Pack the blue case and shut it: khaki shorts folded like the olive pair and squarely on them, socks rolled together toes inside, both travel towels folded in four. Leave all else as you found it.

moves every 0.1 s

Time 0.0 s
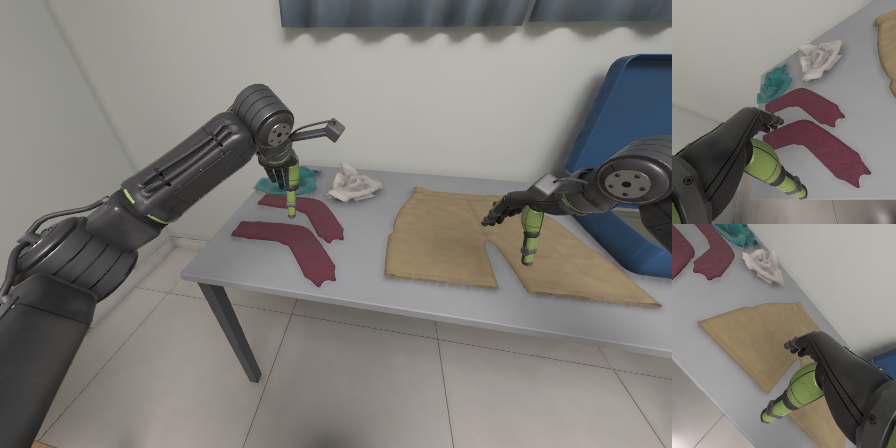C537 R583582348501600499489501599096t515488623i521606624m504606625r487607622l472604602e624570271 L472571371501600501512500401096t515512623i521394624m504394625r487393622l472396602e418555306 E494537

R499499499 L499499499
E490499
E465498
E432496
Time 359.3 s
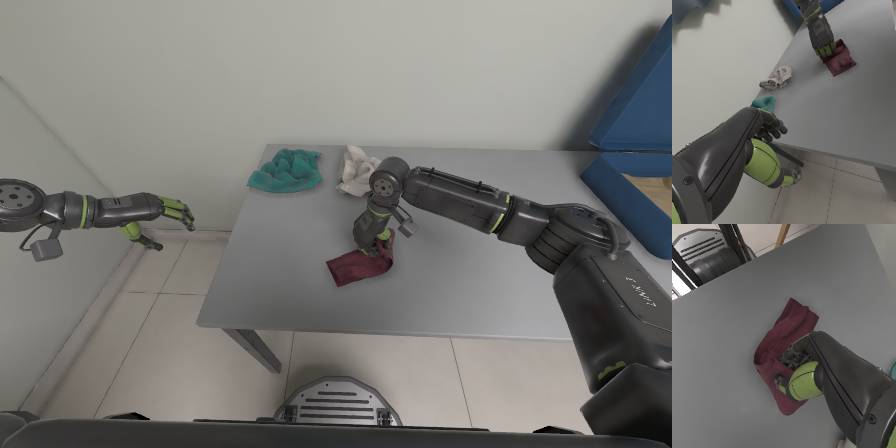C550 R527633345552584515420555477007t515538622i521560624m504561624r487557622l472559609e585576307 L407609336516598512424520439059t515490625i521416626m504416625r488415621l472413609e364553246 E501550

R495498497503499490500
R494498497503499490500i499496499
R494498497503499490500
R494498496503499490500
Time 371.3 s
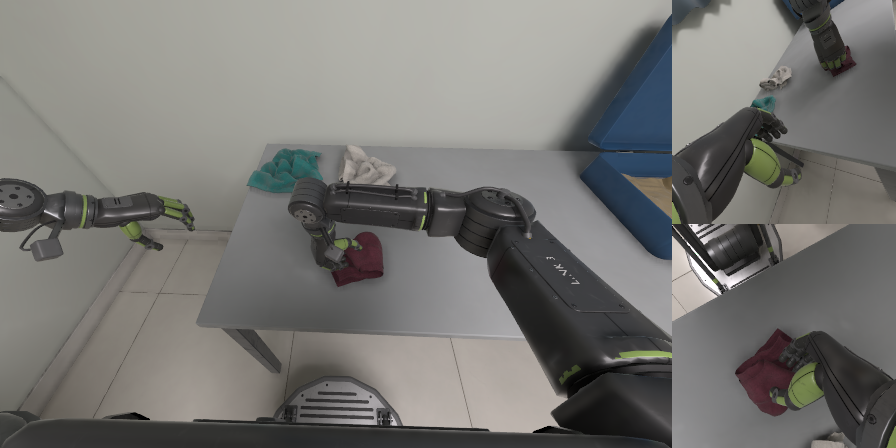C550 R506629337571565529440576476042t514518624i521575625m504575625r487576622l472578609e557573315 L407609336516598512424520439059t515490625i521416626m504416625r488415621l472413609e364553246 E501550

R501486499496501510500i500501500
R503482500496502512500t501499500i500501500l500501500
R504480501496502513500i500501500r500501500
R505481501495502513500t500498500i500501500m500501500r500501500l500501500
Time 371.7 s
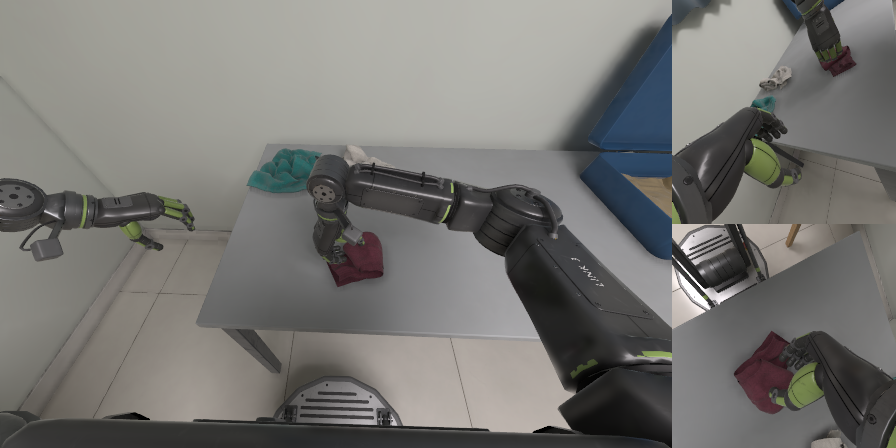C550 R506623337558578522427563473044t515517624i521576625m504576625r487577621l472579609e565572315 L407609336516598512424520439059t515490625i521416626m504416625r488415621l472413609e364553246 E501550

R506484501495502513500t500499500i500501500
R506488501495502513500
R506493502496503514500
R508497502497503514500r500501500l500501500
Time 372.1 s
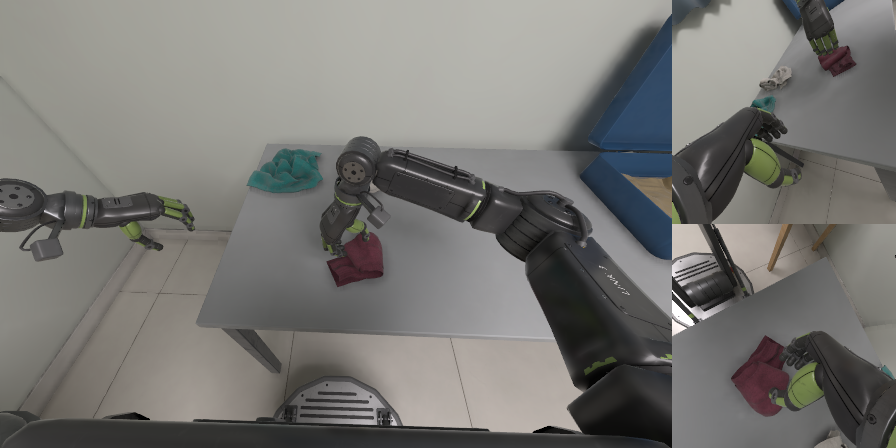C550 R507619337544588516416547472045t515517624i521577625m504577625r487577621l472579609e574573312 L407609336516598512424520439059t515490625i521416626m504416625r488415621l472413609e364553246 E501550

R510498502497504514500
R510498503496504513500
R512499503496503513500
R513499504497503514500t500499500i500501500m500501500
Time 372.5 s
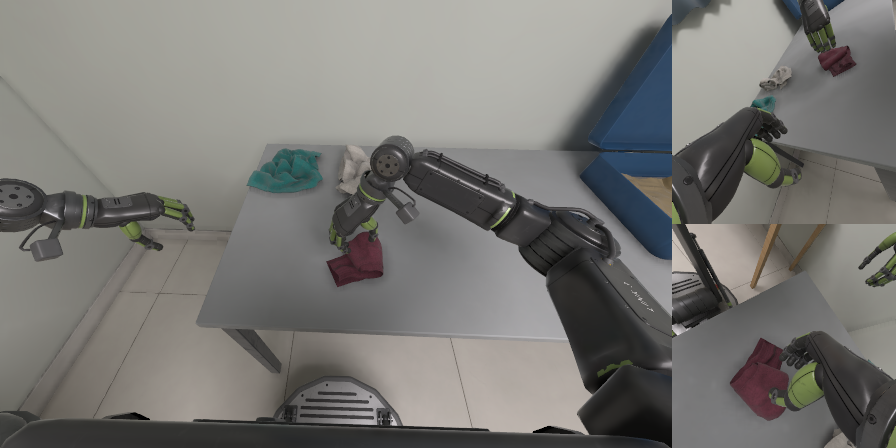C550 R511619339524597508406525475045t515517624i521577625m504577625r487578621l472580609e584578307 L407609336516598512424520439059t515490625i521416626m504416625r488415621l472413609e364553246 E501550

R515499505497503514500
R517499505497503514500
R518499505497504514500e521505485
R518499505497504514500e519506485
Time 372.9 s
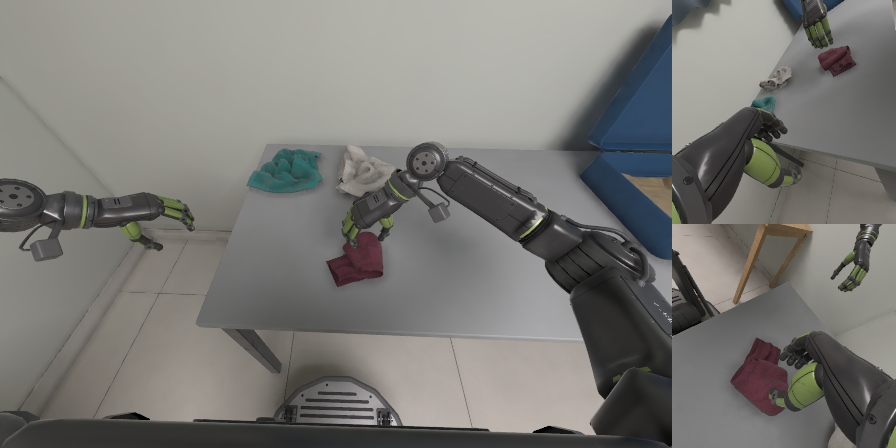C550 R517619341503600503402503480047t515516624i521578625m503578625r487578621l472580609e593581300 L407609336516598512424520439059t515490625i521416626m504416625r488415621l472413609e364553246 E501550

R519499506497503513500
R519501506497503513500
R516500505497503511500
R512500503498502508500
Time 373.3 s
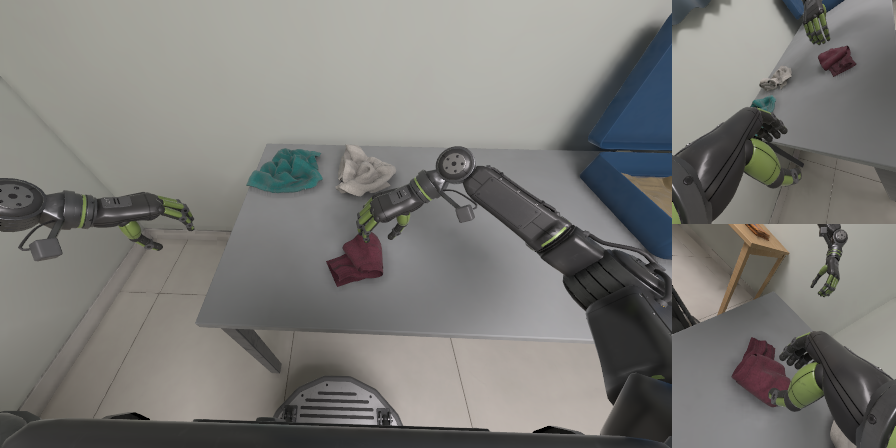C550 R524619344485599498402485484047t515516624i521578625m503578625r487578621l472580609e599585294 L407608336516598512424520439059t515490625i521416626m504416625r488415621l472413609e364553246 E501550

R506499501499501504500
hold
hold
R501502498500499500500t500499500i500501500m501501500r500501500l500501500
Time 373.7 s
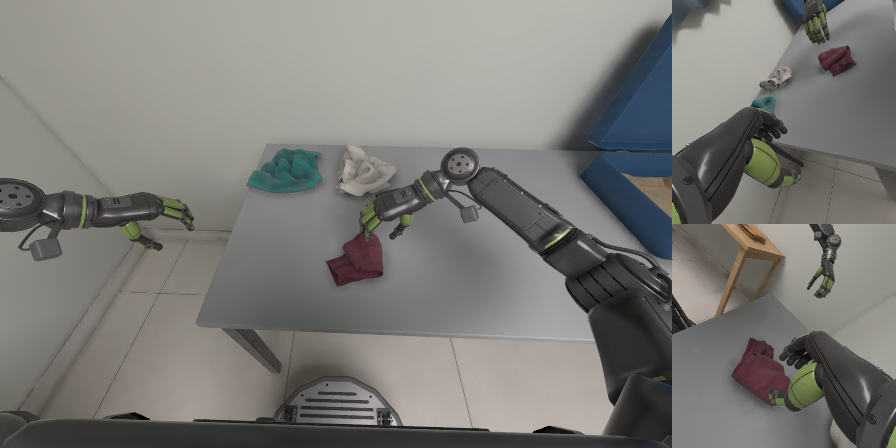C550 R524620344483599498403483485047t515516624i521578625m504578625r487578621l472580609e600586293 L407608336516598512424520439059t515490625i521416626m504416625r488415621l472413609e364553246 E501550

R501504497t500497500i500503500m501502500r500503500l500503500
R501507496500499501500m500502500
R501508496500498502500t500497500i500503500m500503500r500503500l500503500
R501509496499498503500
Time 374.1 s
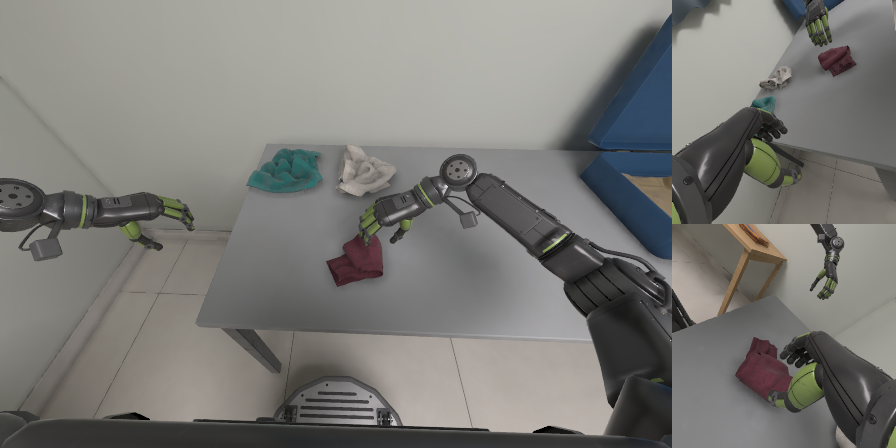C550 R524623343481598497403481483053t515513624i521581625m504581625r487582621l472584609e600587292 L407608336516598512424520439059t515490625i521416626m504416625r488415621l472413609e364553246 E501550

R500509496499498502500t500497500i500502500m500503500r500503500l501502500
R500509497500498502500i500502500
R500510498500498502500l500502500
R501510498m500501500l500501500
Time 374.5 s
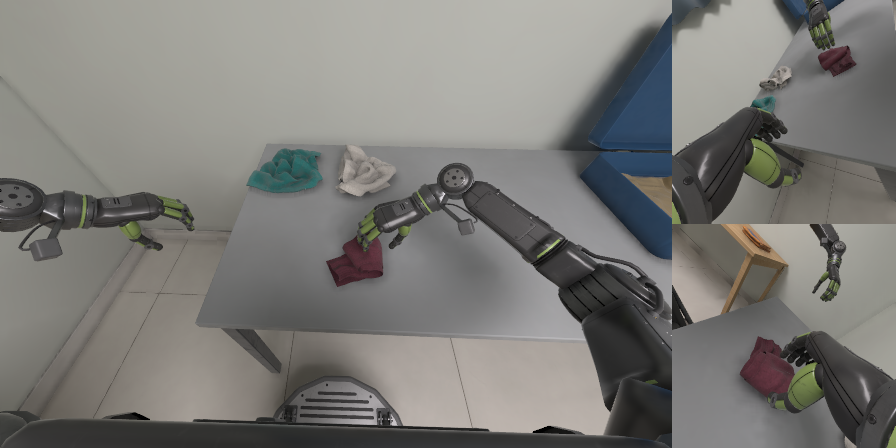C550 R524628342478598496404478480058t515510624i521583625m504583625r487584621l472586609e599590291 L407608336516598512424520439059t515490625i521416626m504416625r488415621l472413609e364553246 E501550

R501509499500499501500
R501510499
R500511499
R500512499500500499500
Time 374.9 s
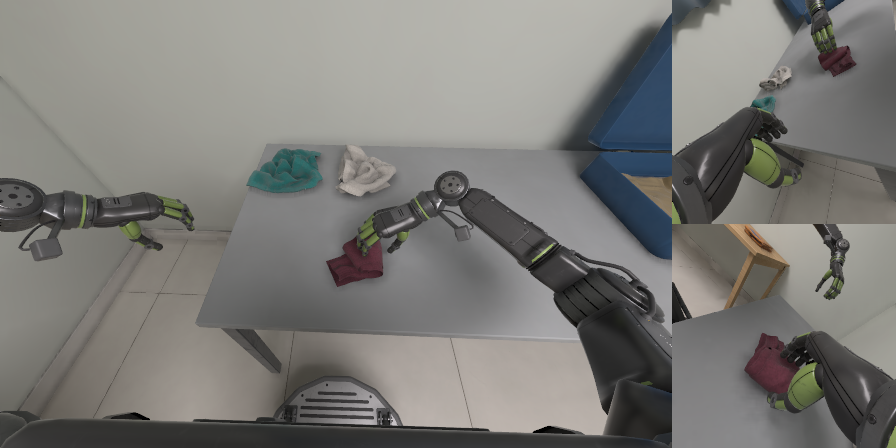C550 R524632341478597495405477480058t515510624i521583625m504584625r487584621l472587609e598592290 L407608336516598512424520439059t515490625i521416626m504416625r488415621l472413609e364553246 E501550

R501511499
R501510499
R501509500
R501507500
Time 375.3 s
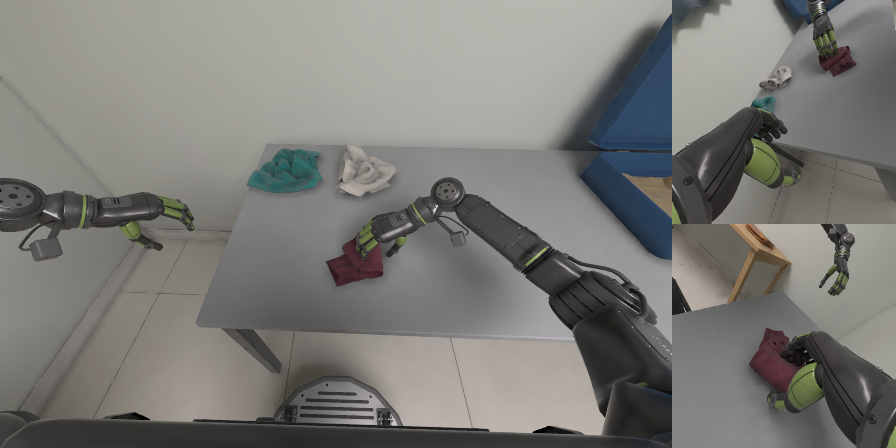C550 R524637342479598495405478480058t515510624i521583625m504584625r487584621l472587609e597594290 L407608336516598512424520439059t515490625i521416626m504416625r488415621l472413609e364553246 E501550

R500505499t500502500i500499500r500495500l500495500
R500503499500500499500t501506500i500497500m500498500r500494500l500493500
R500502499t500504500i500496500m500495500r500497500l500497500
R499501499501500499500t500504500m500498500r500497500l500498500
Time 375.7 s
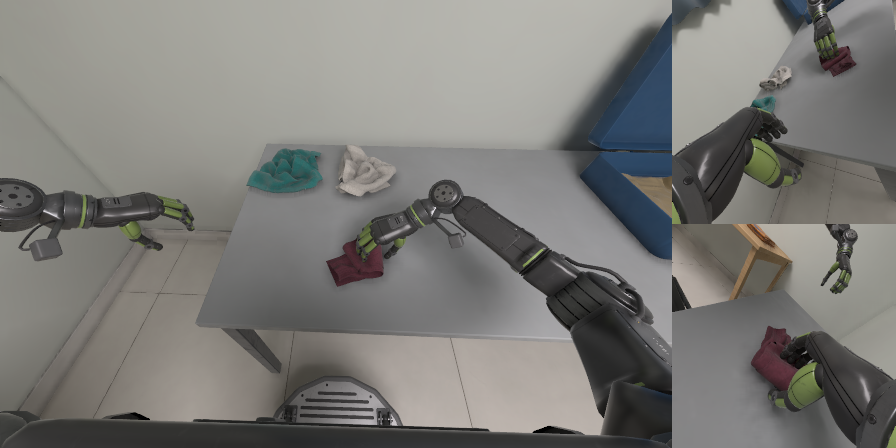C550 R524639341480598495404479480051t515514624i521581625m504581625r487579621l472581610e597594290 L407608336516598512424520439059t515490625i521416626m504416625r488415621l472413609e364553246 E501550

R498501499i500496500m500496500
R498501499t500503500i500498500m500499500r500496500l500496500
R499501499500500499500t500507500i499496500m500498500r500496500
R499501499t500501500i499499500r500496500l500497500
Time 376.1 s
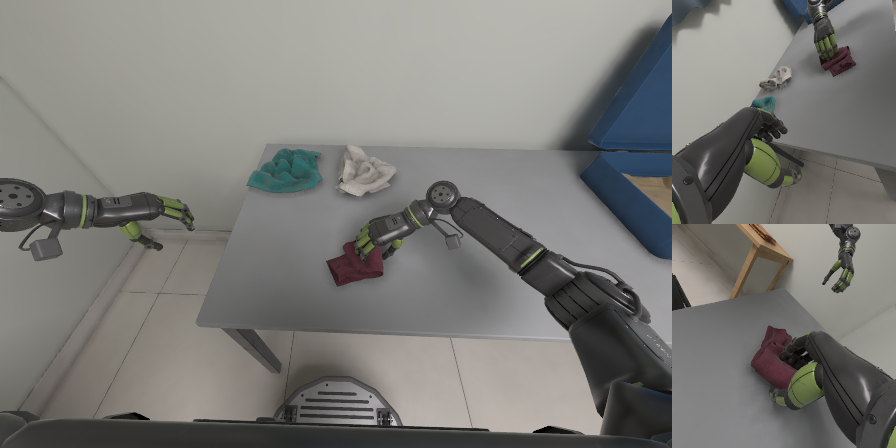C550 R523639341481598496404480479044t515519624i521578625m504579625r487575621l472577610e596594290 L407608336516598512424520439059t515490625i521416626m504416625r488415621l472413609e364553246 E501550

R499500499t500505500i500496500m500497500r500497500l500497500
R499500499500500499500t500501500i500496500m500495500r500499500l500499500
R499500499t500502500i500499500m500499500r500498500l500498500
R499501498501500499500t500508499i500496500m500498500r500497500l500497500
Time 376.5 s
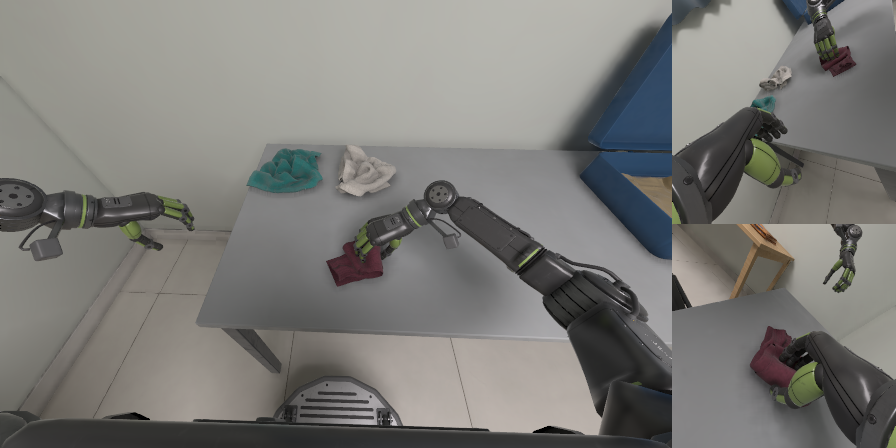C550 R522639341482598496404481479039t515521624i521575625m504576625r487573621l472575610e596594291 L407608336516598512424520439059t515490625i521416626m504416625r488415621l472413609e364553246 E501550

Rt501514497i500493499m500497499e502496501
R500500499500500498500t501513497i500492499m500496499r500498500l500498500
R500500499t501510498i500493499m500496500r500497500l500497500
R499501498500500498500i500494499m500496500
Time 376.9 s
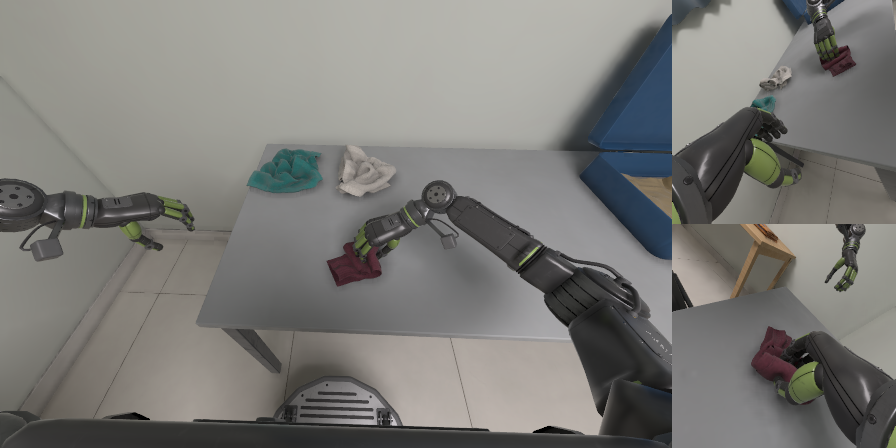C550 R521639341483598496404483479022t516534622i521570625m504572624r487570621l472572610e596593292 L407609336516598512424520439059t515490625i521416626m504416625r488415621l472413609e364553246 E501550

Rt500504499i500494499m500496500r500497500l500497500
R500500499500500498500t500504499i499494499r500497500l500497500
R500501499t500504499i499494499m500497499r500497500
R500501499501500498500m500497499r500497500l500498500
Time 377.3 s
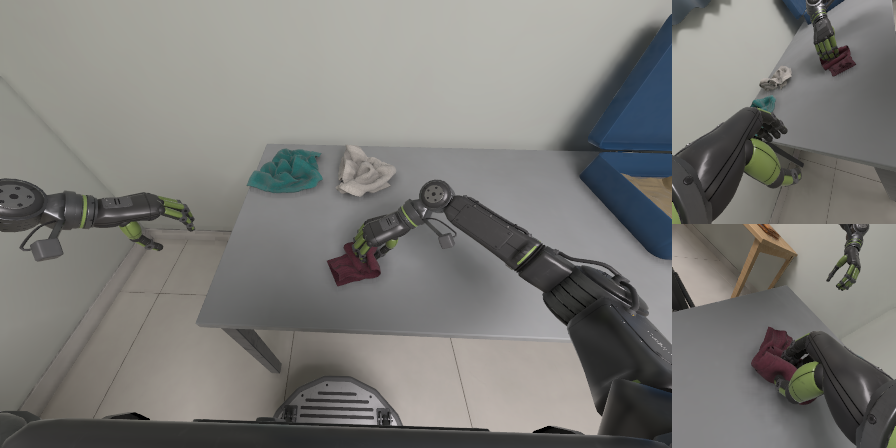C550 R521639341485599496403485479016t516536622i521567624m504569624r487567621l472568610e595593292 L407609336516598512424520439059t515490625i521416626m504416625r488415621l472413609e364553246 E501550

R500501499t501504499i500495499m500497500l500498500
R501500499500500498500
R501501499500500498500t501505499i500495499
Rm500498500r500498500
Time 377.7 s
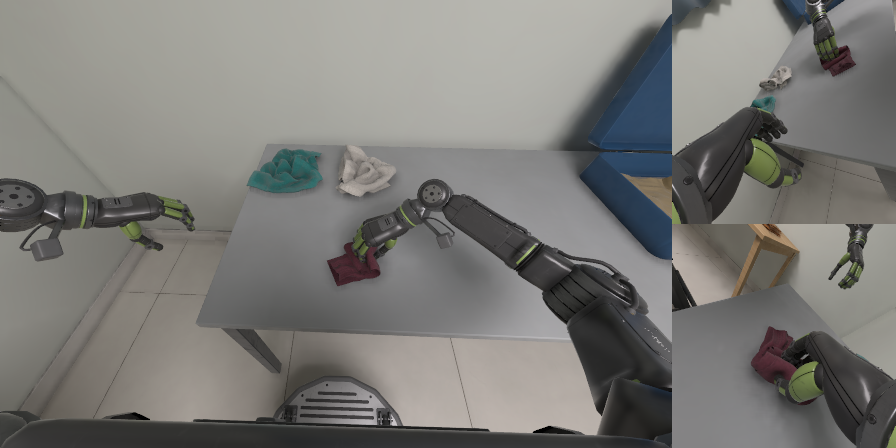C550 R520639341487599497403487479015t516537622i521566624m504567625r487565622l472566610e595593293 L407609336516598512424520439059t515490625i521416626m504416625r488415621l472413609e364553246 E501550

Ri500494499m500497499l500499500
Rt500505498
Rt500506499r500498500l500498500
Rm500497500
hold
Rt501506498i500493499r500498500
Rt501507498m500496499l501499500
Rr501498500
Ri499493498r501498500l500499500
Rl500499500
Rr500498499
Ri500493498
hold
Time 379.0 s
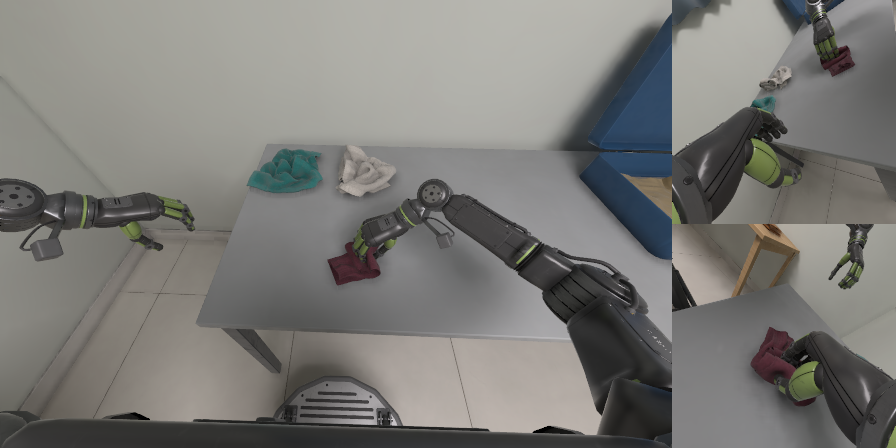C550 R520639341487599497403487479012t516538622i521565625m504565625r488561622l473562610e595592293 L407609336516598512424520439059t515490625i521416626m504416625r488415621l472413609e364553246 E501550

Rt500508497
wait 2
R502500498501500497500
R501499498501500494500
R500498499502500491500
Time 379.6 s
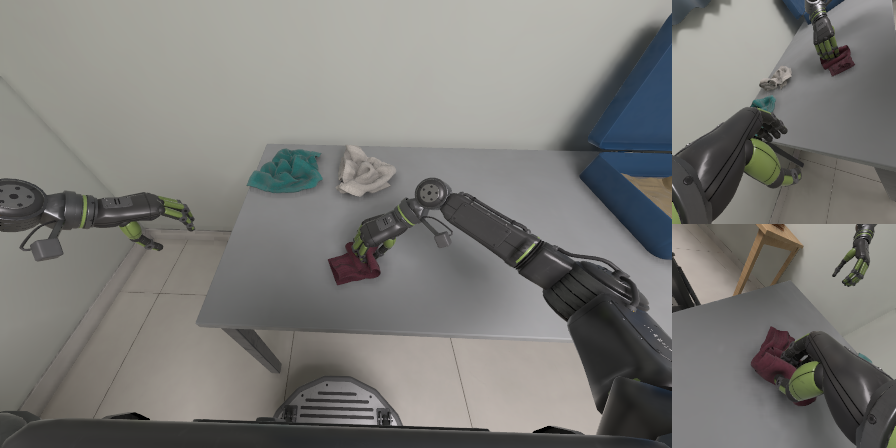C550 R520639341491600498403491479012t516538622i521565625m504565625r488561622l473562610e595592293 L407609336516598512424520439059t515490625i521416626m504416625r488415621l472413609e364553246 E501550

R499496499502500489500
R498495498502500488500
R497495498503500487500
R497495498503499487500
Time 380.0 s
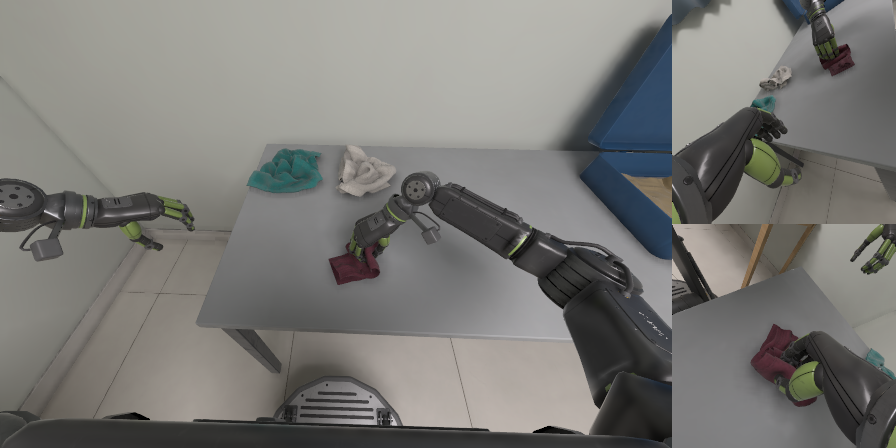C550 R520637341509600502403509479011t516538622i521564625m504565624r488561622l473562610e593588297 L407609336516598512424520439059t515490625i521416626m504416625r488415621l472413609e364553246 E501550

R497495498503499488500
R497495498503499489500
R497496497503499488500
R496496497503499488500
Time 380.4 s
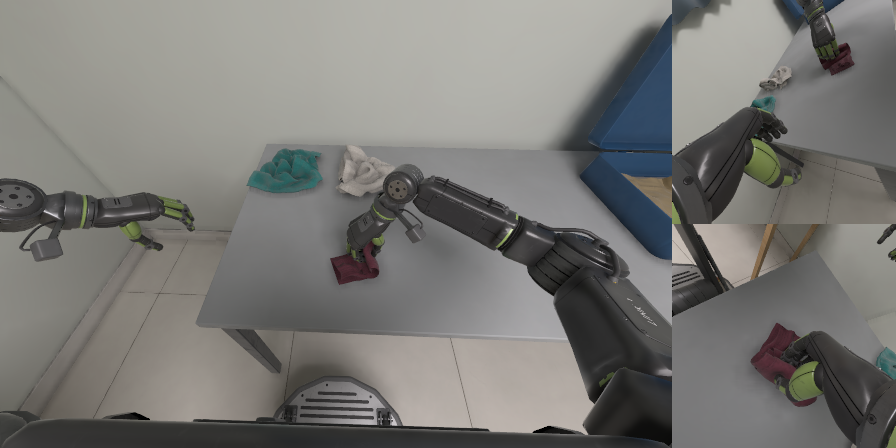C550 R519635340528596507407529478011t516538622i521564625m504564624r488561622l473562610e588584302 L407609336516598512424520439059t515490625i521416626m504416625r488415621l472413609e364553246 E501550

R496495498503499488500
R495496497503498488500
R495496497503498488500
R495497497503498488500
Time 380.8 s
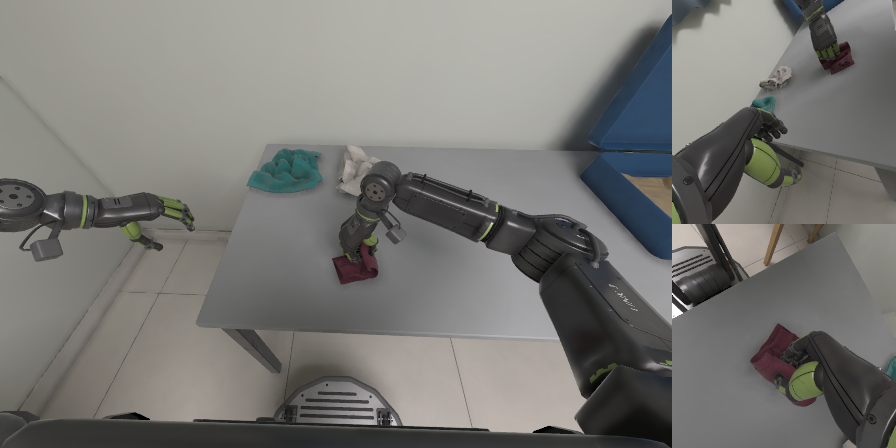C550 R517633340545589512414547478011t516538622i521564625m504564624r488561622l473562610e582581307 L407609336516598512424520439059t515490625i521416626m504416625r488415621l472413609e364553246 E501550

R495497497503499488500
R494498497503498489500
R493498496503498489500
R493499496504498489500
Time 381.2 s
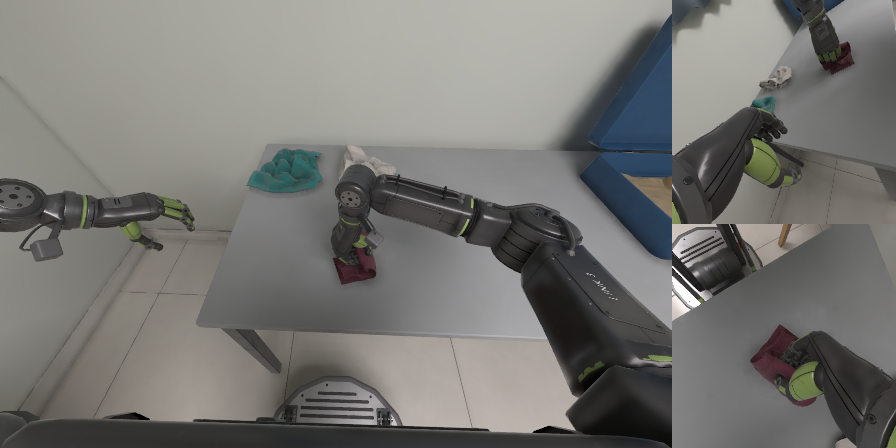C550 R515632339559579517424562478011t516538622i521563625m504564624r488561621l473562610e574579310 L407609336516598512424520439059t515490625i521416626m504416625r488415621l472413609e364553246 E501550

R492498496504497489500
R491499495504497488500
R491499494504497488500
R491500494504498489500
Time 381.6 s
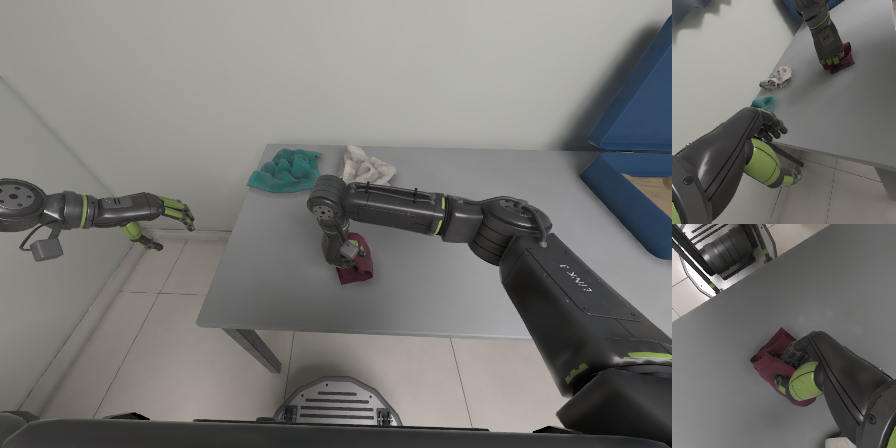C550 R511632337571566525437575479011t516538622i521563625m504564624r488561621l473562610e564577313 L407609336516598512424520439059t515490625i521416626m504416625r488415621l472413609e364553246 E501550

R491500495503498490500
R491500494503497492500m500498500
R492500494502497494500
R492501494502497496500r500499500
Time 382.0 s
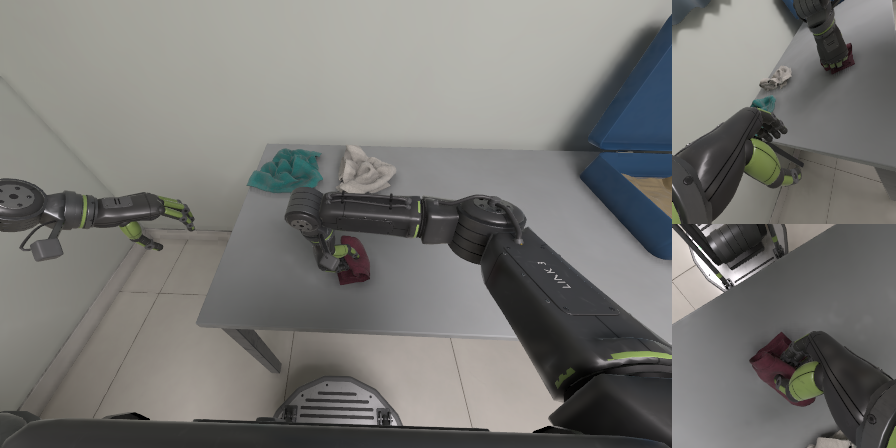C550 R507632336577557530447582480011t516538622i521563625m504564625r488561621l473562610e555576314 L407609336516598512424520439059t515490625i521416626m504416625r488415621l472413609e364553246 E501550

R492502494502498496500i500494499l500499500
R492502494502498496500m500498499
R492502494501497497500r500499500
R492502494501497497500m500497499
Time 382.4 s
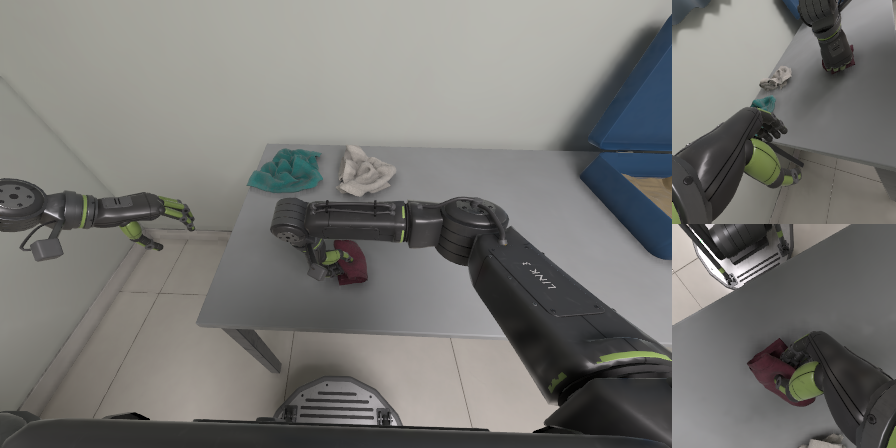C550 R504633334579552534452586480010t516538622i521563625m504563624r488560622l472561610e550577314 L407609336516598512424520439059t515490625i521416626m504416625r488415621l472413609e364553246 E501550

R492502494501498497500i499494498
R492502494501498498500
R492502495500498500500r500499500
R492502495500498501500
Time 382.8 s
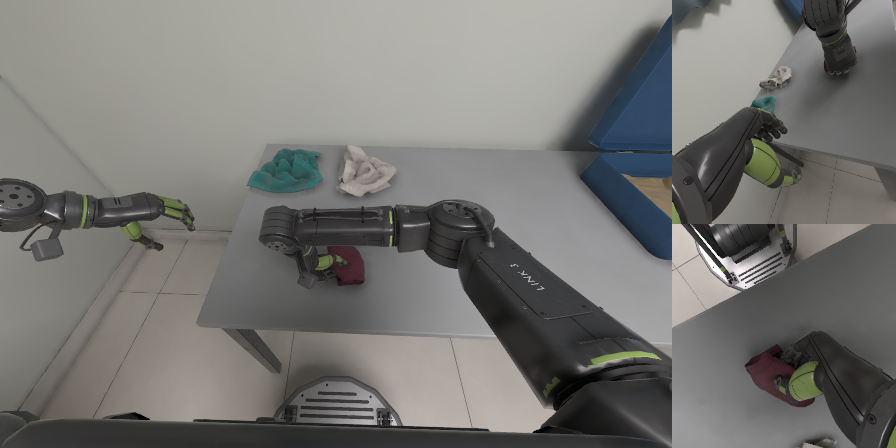C550 R500634332579549536455587480010t516538623i520563625m504563624r487560622l472561610e545578313 L407609336516598512424520439059t515490625i521416626m504416625r488415621l472413609e364553246 E501550

R493501494
R492502494500498500500
R493502495
R494501496500499500500
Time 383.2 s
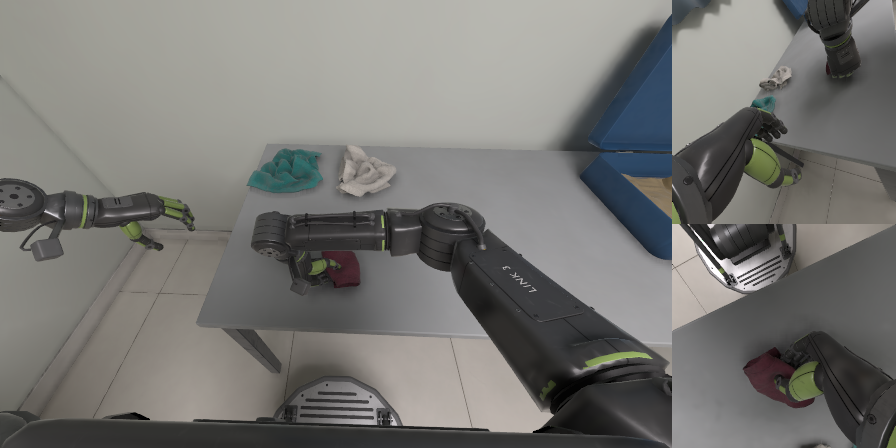C550 R497635330578550538455587478010t516538623i520563625m504563624r487560622l472561610e542579313 L407609336516598512424520439059t515490625i521416626m504416625r488415621l472413609e364553246 E501550

R496500497500499500500
R499500498
hold
R501499499
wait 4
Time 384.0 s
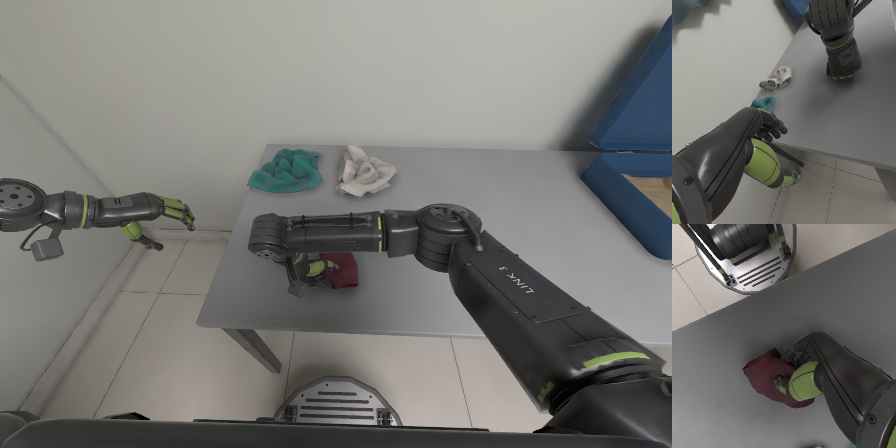C550 R495636329578550539456587478010t516538623i520563625m504563624r487560622l472561610e541579313 L407609336516598512424520439059t515490625i521416626m504416625r488415621l472413609e364553246 E501550

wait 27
R501498499t500505499i500495499m500498500r500501500l500501500
Rt500497501i501500500m500501501r500504500l500504500
R501497499t500492502i501503501m500503501r500506500l500506500
R502497499t500490501i500505500m500504500r500507500l500507500
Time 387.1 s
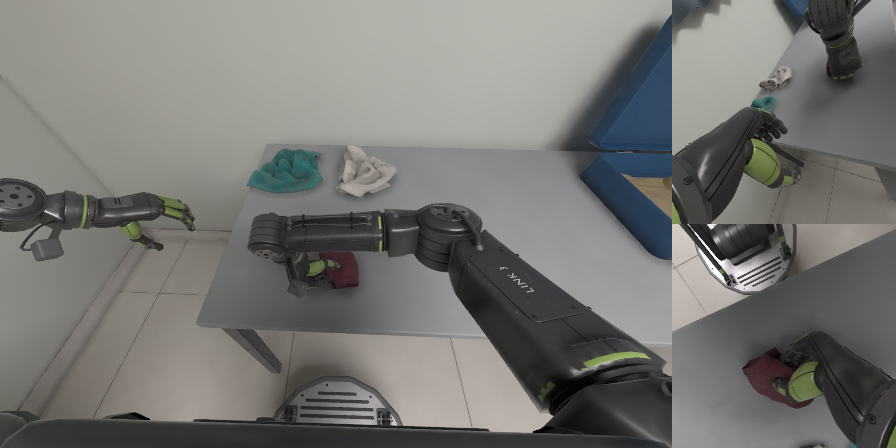C550 R495635329578550539456587478018t515531624i521565626m504565625r487564622l472566610e541579313 L407609336516598512424520439059t515490625i521416626m504416625r488415621l472413609e364553246 E501550

R502497500t500490501i500505500m500504500r500505500l500506500
R502497500t500494500r500503500
R502496500t500496500i500503500m500504500r500504500l500504500
R502496500t500497500i500503500m500504500r500504500l500504500
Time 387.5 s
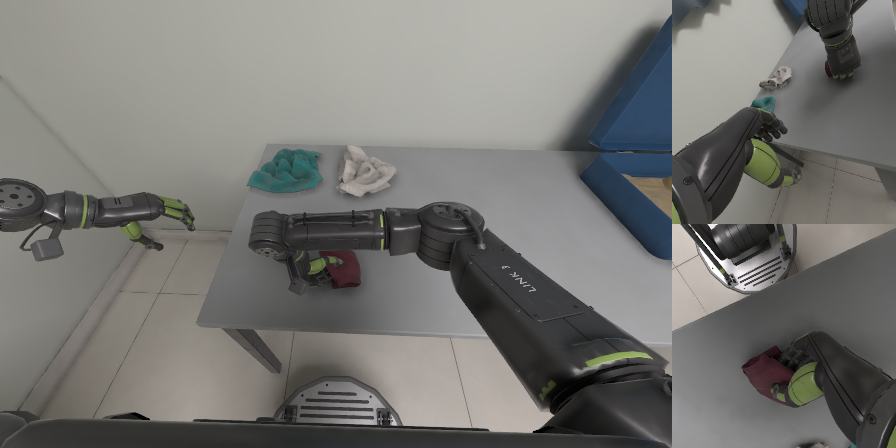C550 R496634330578550539456587478030t515524625i521569625m504569625r487569622l472571610e541578313 L407609336516598512424520439059t515490625i521416626m504416625r488415621l472413609e364553246 E501550

R501496499500500501500t500497500i500503500m500504500r500504500l500504500
R500497498t500497500i500504500m500504500r500504500l500504500
R498497498499499502500
R496497497499499503500t500497500i500503500m500503500r500503500l500503500
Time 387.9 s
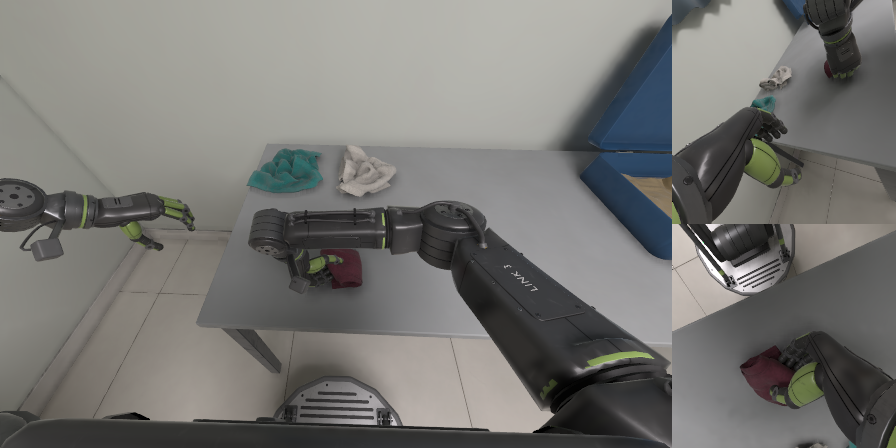C550 R496633329577551539454586477038t515520625i521574625m504574625r487574622l472576610e542578313 L407609336516598512424520439059t515490625i521416626m504416625r488415621l472413609e364553246 E501550

R494497496499500503500t500497500i500502500
R494496495499500502500t500496500i500503500m500503500r500503500l500503500
R492495495498500504500e496496501
R492494494497500505500t500496500i500504500m500503500r500504500l500503500
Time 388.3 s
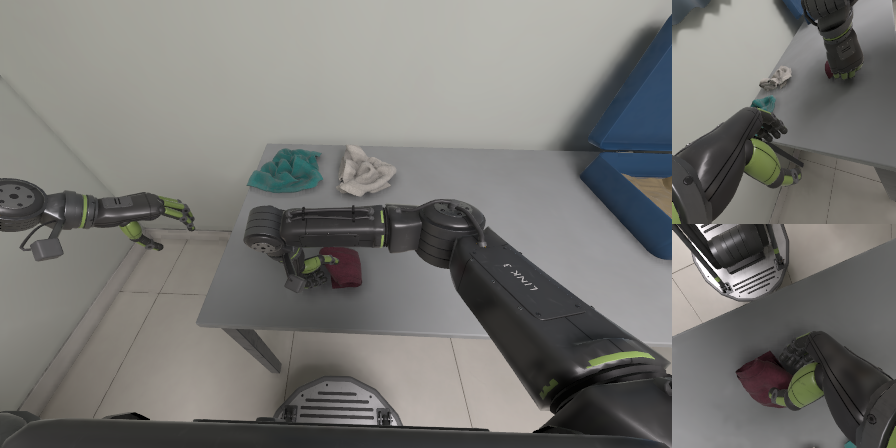C550 R492632328574556538450583475045t515517625i521577625m504577625r487577622l472580610e541577313 L407609336516598512424520439059t515490625i521416626m504416625r488415621l472413609e364553246 E501550

R492494494497500506500
R493493495497500507500t500496500i500504500m500504500r500504500l500504500
R496491497496500508500
R499489498496501509500t500496500i500503500m500504500r500503500l500504500e512494503
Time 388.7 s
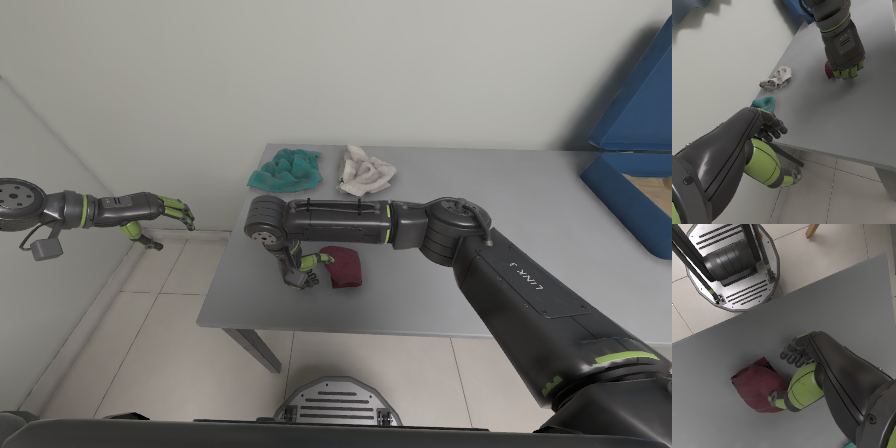C550 R489629326567566534441575470054t515512625i521581625m504582625r487582622l472584610e543577314 L407608336516598512424520439059t515490625i521416626m504416625r488415621l472413609e364553246 E501550

R502486500495501511500t500496500i500504500m500504500r500504500l500503500
R504483501494501512500t500496500i500504500m500504500r500504500l501503500
R505483501494501513500t500496500i500504500m500504500r500504500l501504499
R505483501494502513500t500496500i500504500m500504500r500504500
